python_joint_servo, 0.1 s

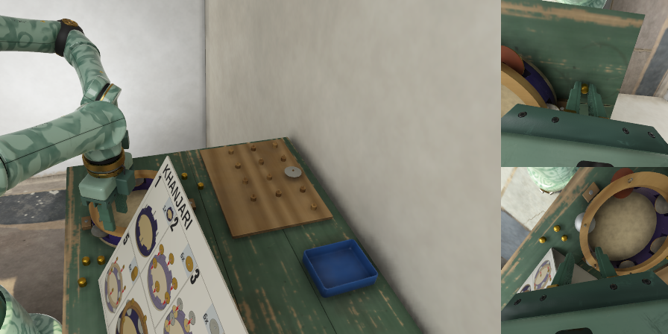R joints 100 -3 -105 71 -109 91 -129, 482 68 90, 0 1 -100, 9 100 1, 40. L joints 57 62 -69 121 101 -104 107, 383 281 14, 0 -1 -100, -32 95 -1, 14. Torso joints 331. Base. Camera 781 -471 676, -6 78 -62, 99 13 6
right.servo_j([1.753, -0.061, -1.832, 1.244, -1.896, 1.593, -2.245])
right.gripper.move(0.040)
left.servo_j([1.003, 1.091, -1.201, 2.116, 1.756, -1.817, 1.871])
left.gripper.move(0.014)
torso.move(0.331)
base.move(0.000, 0.000, 0.000)

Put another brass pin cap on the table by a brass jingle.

left.servo_j([1.003, 1.089, -1.201, 2.113, 1.756, -1.817, 1.869])
left.gripper.move(0.032)
